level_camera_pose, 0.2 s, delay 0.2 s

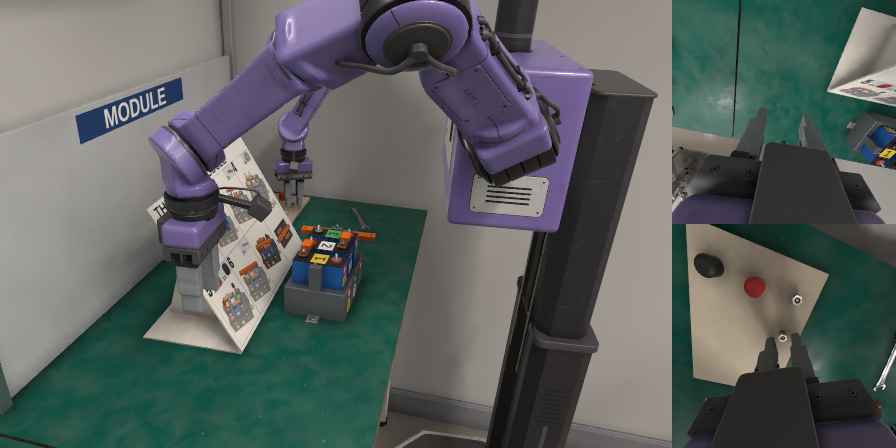R -101 604 1375, 0 100 0, 96 0 27, 21. L -177 422 640, 0 100 0, 18 0 98, 46. Base. Camera 1435, 1 44 90, 100 -3 0
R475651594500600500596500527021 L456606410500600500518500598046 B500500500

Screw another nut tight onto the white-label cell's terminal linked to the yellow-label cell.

R475649594500600500596500527006
